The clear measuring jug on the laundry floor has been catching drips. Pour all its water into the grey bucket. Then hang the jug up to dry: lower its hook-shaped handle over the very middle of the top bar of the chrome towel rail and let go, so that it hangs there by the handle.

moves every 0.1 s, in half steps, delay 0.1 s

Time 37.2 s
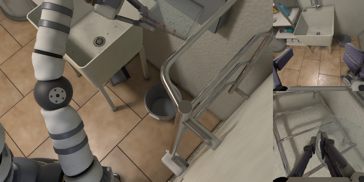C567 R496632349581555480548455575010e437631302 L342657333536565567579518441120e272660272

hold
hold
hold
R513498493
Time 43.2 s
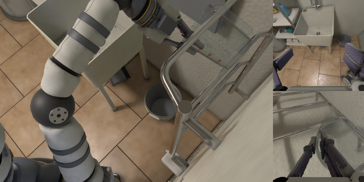C567 R522635332570570487557455569010e444620289 L342657333536565567579518441120e272660272

hold
R500502500
R500506500500500500540
R500506500500500502540
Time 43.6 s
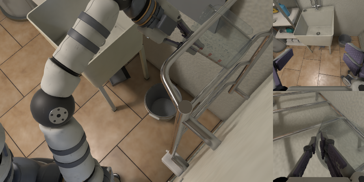C567 R522635332570570487557455569010e444620289 L342657333536565567579518441120e272660272

R500506500498500502540
R500506500498500502540
R500500500500500500540
R500498500500500500527
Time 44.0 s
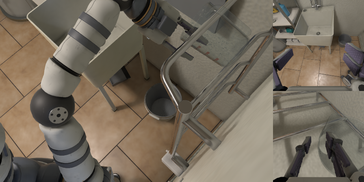C567 R522636332570570487558456569059e444620289 L342657334536565567579518441120e272660272

R500498500500500500500
hold
R498500500
R485494507
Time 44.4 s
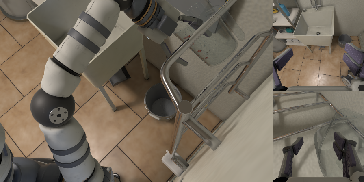C567 R522636332570570487558456569077e444620289 L342657334536565567579518441120e272660272

R469490517500500500504
R453486527
R443482531500500500508
R435480529
